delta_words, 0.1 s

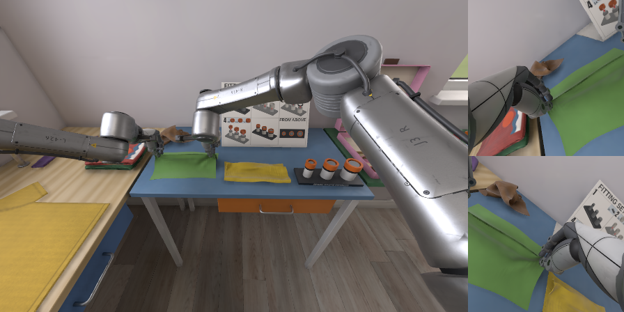R -95 431 564, 0 99 11, 0 -11 99, 0, tips 18 45 133, 25 59 135, 7 59 134, -11 47 61. L -311 430 562, 0 99 10, 0 10 -99, 0, tips 18 -45 133, 25 -61 134, 6 -60 134, -11 -47 60. Base. Head 0 38. Camera 1255, 0 62 78, 100 0 0

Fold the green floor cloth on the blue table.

R up 22 away 9 tipaway 6t500508498i500495499m500497499r500500500 L left 1 up 21 away 9 tipaway 7t500495498i499503499m500502499r500500500 B500500500
